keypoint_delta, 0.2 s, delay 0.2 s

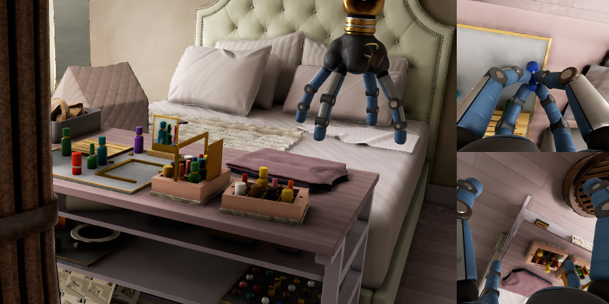R 254 227 1097, 0 100 0, -77 0 64, 195, tips 0 -110 179, 109 0 179, 0 109 179, -109 0 179. L -606 471 1736, 0 100 0, -87 0 -49, 16, tips 0 17 179, 19 0 179, 0 -18 179, -17 0 179. Base. Camera 553, 2 26 96, 100 -6 0

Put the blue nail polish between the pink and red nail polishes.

R500500500500500500500500500t500500500m500500500 L500500500514499508486499493t500494499i491500497m500509497r508500497 B500500500
